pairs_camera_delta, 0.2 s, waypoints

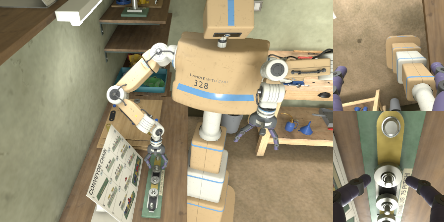R -54 300 1405, -1 89 45, 100 4 -6, 53, tips 0 -35 146, 0 34 146. L 342 122 991, 1 78 63, -96 -17 23, 126, tips 0 75 146, 0 -74 147. Base. Camera 1160, 0 -78 -63

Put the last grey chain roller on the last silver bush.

R: position x=-5 y=-29 z=-5 rotation rx=-0.1 ry=+0.2 rz=+0.3 grip=+3 thumb thumb_x=+0 thumb_y=+0 thumb_z=+0 index index_x=+0 index_y=+2 index_z=+0 | L: position x=+0 y=+0 z=+0 rotation rx=-0.1 ry=+0.0 rz=+0.0 | base forward=+0 left=+0 turn_left=+0.0
